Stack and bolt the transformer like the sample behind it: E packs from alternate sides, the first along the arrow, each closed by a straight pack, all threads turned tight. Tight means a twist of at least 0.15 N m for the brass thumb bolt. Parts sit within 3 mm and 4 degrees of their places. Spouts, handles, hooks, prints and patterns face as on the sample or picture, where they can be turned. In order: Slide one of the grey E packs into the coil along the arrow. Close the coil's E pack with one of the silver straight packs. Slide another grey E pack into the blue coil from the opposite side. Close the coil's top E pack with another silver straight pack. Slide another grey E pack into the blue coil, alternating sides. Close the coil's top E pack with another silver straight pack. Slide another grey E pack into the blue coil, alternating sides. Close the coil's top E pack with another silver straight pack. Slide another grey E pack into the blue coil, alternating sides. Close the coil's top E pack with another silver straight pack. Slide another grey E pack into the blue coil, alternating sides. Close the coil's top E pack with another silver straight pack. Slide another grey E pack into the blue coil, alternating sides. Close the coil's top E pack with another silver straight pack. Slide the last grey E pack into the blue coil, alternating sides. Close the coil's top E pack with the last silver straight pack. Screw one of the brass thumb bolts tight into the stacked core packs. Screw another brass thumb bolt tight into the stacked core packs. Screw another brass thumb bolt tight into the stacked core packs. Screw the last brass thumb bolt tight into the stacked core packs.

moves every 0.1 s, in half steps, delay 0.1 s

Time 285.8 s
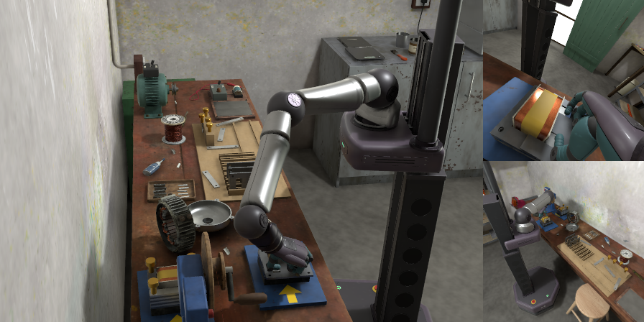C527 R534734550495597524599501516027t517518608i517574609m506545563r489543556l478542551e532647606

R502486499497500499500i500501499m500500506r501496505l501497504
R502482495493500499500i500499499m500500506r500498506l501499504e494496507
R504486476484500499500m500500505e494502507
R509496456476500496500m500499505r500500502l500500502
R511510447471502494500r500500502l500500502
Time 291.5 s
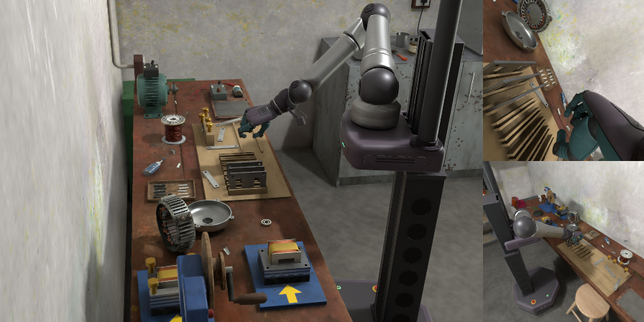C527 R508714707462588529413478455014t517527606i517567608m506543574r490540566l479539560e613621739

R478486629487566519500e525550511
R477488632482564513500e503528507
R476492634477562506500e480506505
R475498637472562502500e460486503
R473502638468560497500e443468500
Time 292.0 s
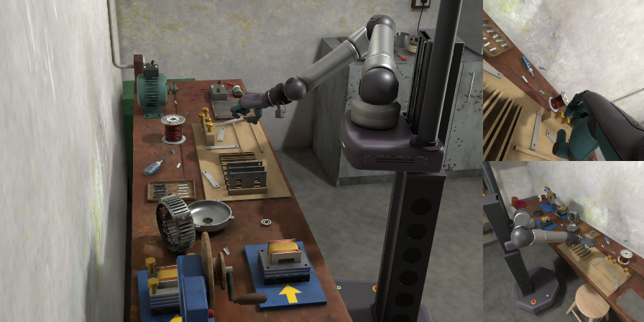C527 R503712737470588537406465506014t517527606i517567608m506543574r490540566l479539560e618629741

R473508642468560493500e419456496
R471512643467560491500e401450490
R472514645470558487500e385452485
R472514645474556486500e380470483
R473508647478556486500e389500487
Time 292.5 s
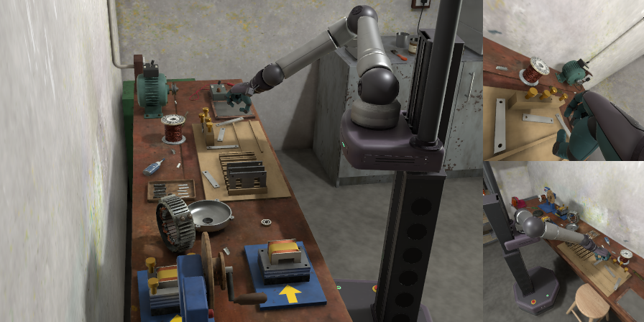C527 R497715769490597523419479555014t517527606i517567608m506543574r490540566l479539560e600620739

R472510645481554487500e400542498
R475532633487552491500
R481562612492546493500
R491588572497536495500
R497598537500526496500
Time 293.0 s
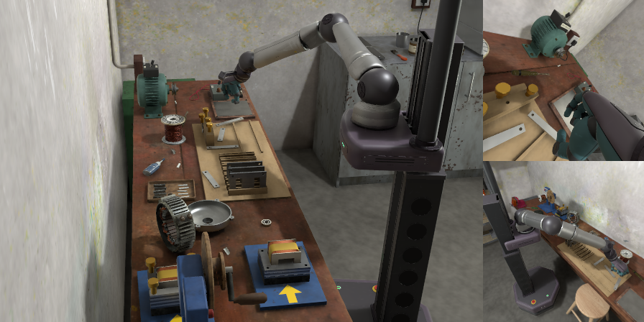C527 R491721800505599510447495585014t517527606i517567608m506543574r490540566l479539560e577630738

R501584511502514499500
R503560501
R504530498
hold
hold
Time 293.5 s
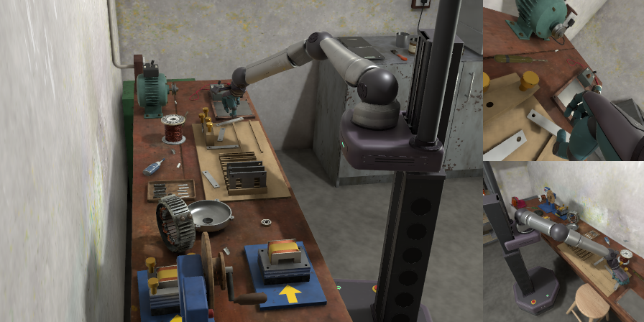C527 R491737805508599509458495590014t517527606i517567608m506543574r490540566l479539560e569643738

hold
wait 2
R502500495
R501500493
hold
hold
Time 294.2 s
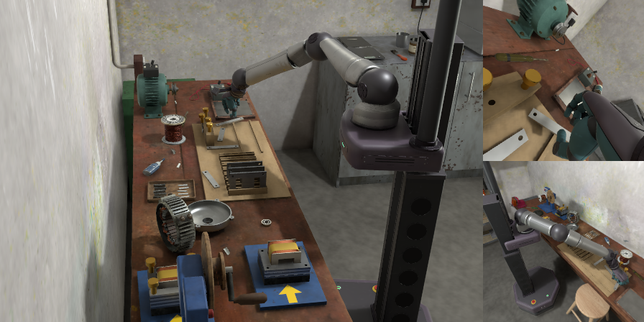C527 R491738804508599509458495590014t517527606i517567608m506543574r490540566l479539560e569644738

hold
R501514497
R501532497499502498500
R501540497
R502534499
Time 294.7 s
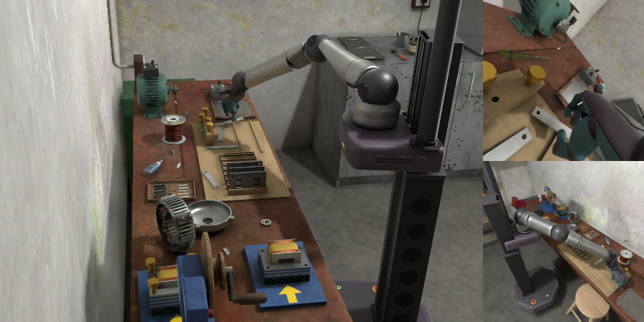C527 R491742804508599508458496591014t517527606i517567608m506543574r490540566l479539560e568645738

R504520498
hold
R501500497
hold
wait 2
Rt501505500i501495500
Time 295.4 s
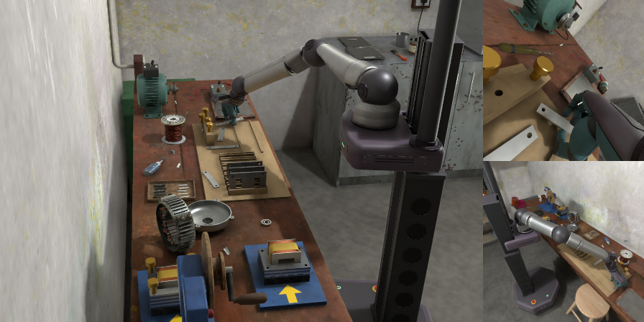C527 R491745804509599508458496591014t517527606i517567608m506543574r490540566l479539560e567649737

hold
Ri500495500
Rt500502500i500495500
Rt500499500i500499499
Rt500501498i501496497m500500499r500500499l500500499
Rt500502498i501496497m500500497r500500497l500500497
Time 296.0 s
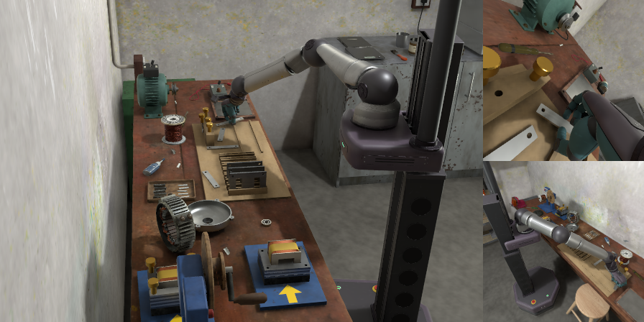C527 R491745804509599508458496591007t518531606i518562608m506543574r490540566l479539560e567649737

Ri501497499
Rt500504499i501495499m500500497r500500497l500500498
Rt500504498i501494498m500500497r500501498l501501498
Rt500505498i501493498m500500497r500501498
Rt500506497i501492497r500501498l500501498
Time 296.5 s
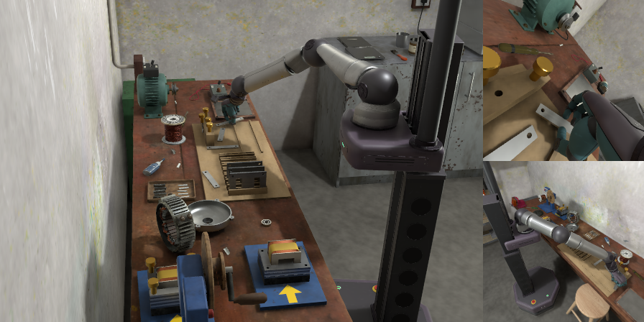C527 R491745804509599508458496591007t518531606i518562608m506544570r490540562l478540556e567649737

hold
Rt500508496i501491496m500501498r500501498
hold
Rt501509495i502490495m500501498r500501498l501500498
hold
Rt501510495i502488495m500500498r500501498
R502498499
R502490499t500512494i501487494m500500498l500501499
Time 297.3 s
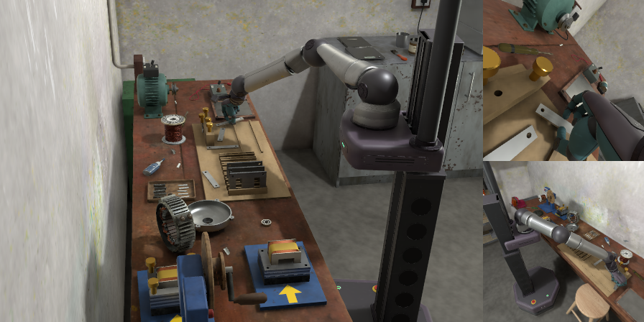C527 R491745804509599508458496591007t518531607i519561608m506545565r490542558l479541552e567649737

R502478499
R502450499
R501422497r499501499l500500499
R502390495
R505374487
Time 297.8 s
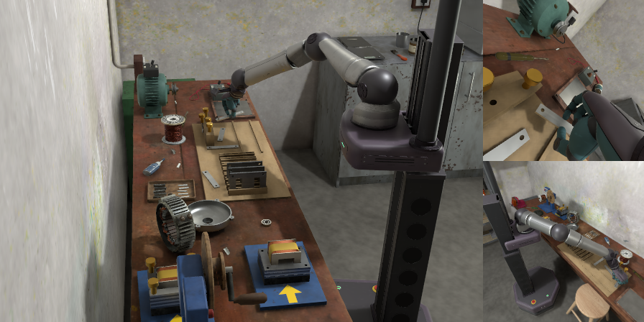C527 R491736804508599508458496591007t518531607i518561609m506545563r490543557l478542551e568644738

R512378455500502500500
R521402416498504501500e541396488
R526440380498504501500e538402482
R533472361498504501500
R536492354497504499500
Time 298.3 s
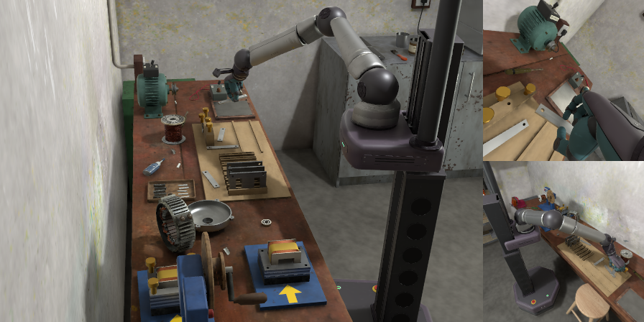C527 R494715789508599508460496592007t518531607i518561609m506545563r490543556l478542551e576622736

R537500351496506500500
R536500349496506500500e508448474
R536502349496506502500e504456474
R535500350496506502500e497462475
R535500350496506502500e488466475
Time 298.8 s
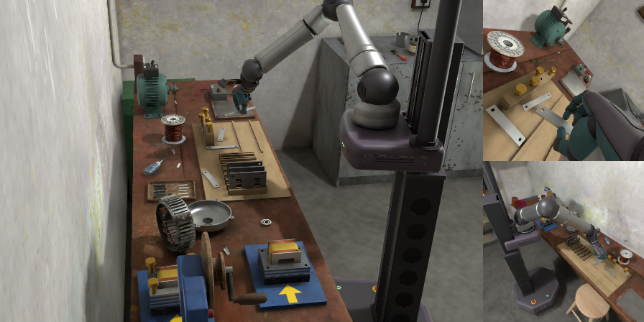C527 R502715756507600506464497593007t518531607i518561609m506545563r490543556l478542551e579607730

R534500348496506502500e482472475
R535500347496506502500e476478476
R535500350496506500500e467482476
R535500350496506500500e458488475
R535500350496506502500e451494474
